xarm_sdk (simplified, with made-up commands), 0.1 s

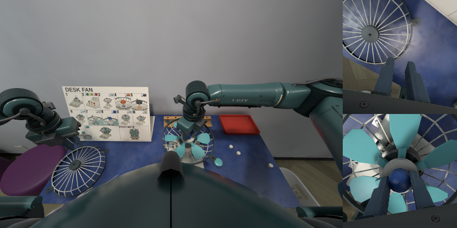R 364 -71 975, -1 1 -100, 74 -67 -1, 31. L 309 360 991, -1 1 -100, 33 -95 -1, 19. Base. Head 0 48. Camera 108 0 1387, 67 0 -74, 0 -100 0
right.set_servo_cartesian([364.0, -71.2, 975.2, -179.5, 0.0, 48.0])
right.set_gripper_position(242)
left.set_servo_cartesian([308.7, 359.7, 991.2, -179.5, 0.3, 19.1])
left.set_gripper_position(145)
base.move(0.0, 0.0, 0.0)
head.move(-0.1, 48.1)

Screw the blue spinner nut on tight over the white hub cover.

right.set_servo_cartesian([364.2, -71.4, 975.2, -179.9, 0.3, 20.5])
right.set_gripper_position(0)
left.set_servo_cartesian([308.7, 359.5, 991.5, -179.5, 0.3, 19.1])
base.move(0.1, 0.1, 0.0)
